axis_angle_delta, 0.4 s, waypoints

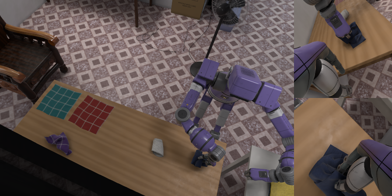R 509 -6 870, 12 -59 -79, -15 78 -61, 6, tips 15 29 125, 25 50 125, 7 51 126, -10 43 56. L 504 272 952, -1 0 -100, -26 97 0, 17, tips 15 -24 124, 15 -69 125, 7 -44 74, -10 -40 66. Base. Camera 964 -211 2184, -47 -21 -86, -43 90 1

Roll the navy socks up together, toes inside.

right position: -0.4 2.0 -1.2; rotation: -0.98 -0.20 0.06 13.4; gripper: 0.0; thumb: 0.1 1.8 -0.5; index: -0.2 -0.6 -0.2; middle: -0.1 -0.7 -0.3; ring: 0.0 0.0 0.0
left position: 0.0 0.0 0.0; rotation: 0.24 0.48 0.84 0.4; gripper: 1.8; thumb: 0.0 0.1 0.0; index: 0.0 0.0 0.0; middle: 0.0 -0.1 0.0; ring: 0.0 0.0 0.0
base: 0.0 0.0 0.0
